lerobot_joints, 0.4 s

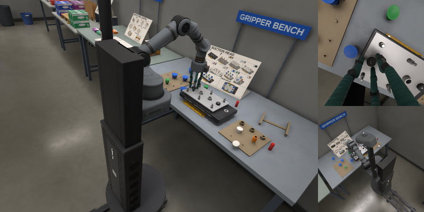R joints -78 84 52 81 -15 56 88, 533 104 83, 0 0 -100, 95 -32 0, 43. Torso joints 781. Base. Camera -408 -629 748, 53 61 -59, 79 -60 8
{"j1.pos": -78.2, "j2.pos": 84.5, "j3.pos": 51.6, "j4.pos": 80.6, "j5.pos": -15.1, "j6.pos": 55.7, "j7.pos": 87.8, "grip.pos": 34, "t1.pos": 780.6, "forward.pos": 0.0, "left.pos": 0.0, "turn_left.pos": 0.0}

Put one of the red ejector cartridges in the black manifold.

{"j1.pos": -76.2, "j2.pos": 83.4, "j3.pos": 47.9, "j4.pos": 77.8, "j5.pos": -17.4, "j6.pos": 63.5, "j7.pos": 84.4, "grip.pos": 31, "t1.pos": 780.5, "forward.pos": -0.1, "left.pos": 0.0, "turn_left.pos": 0.0}
